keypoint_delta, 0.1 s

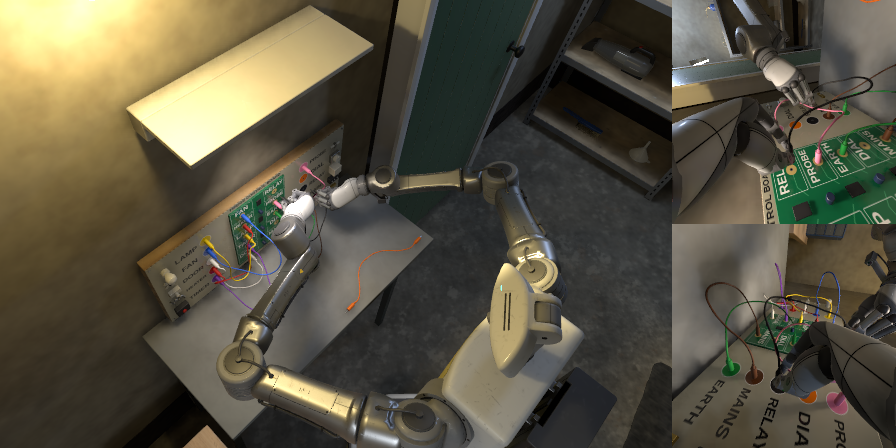R 21 1311 982, -68 50 53, -62 -1 -79, 0, tips 17 40 135, 17 61 136, 7 49 67, -11 46 60. L -72 1200 871, -53 51 68, -79 1 -62, 0, tips 17 -40 134, 20 -61 136, 7 -49 67, -11 -47 60. Base. Camera 1492, 5 83 55, 100 -6 0

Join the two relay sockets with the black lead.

R486500495500499501500499502t502519494i503482494m500499501r500499500 L491500508501499501501499501t505486496i500515494m500500501r500501500 B500500500
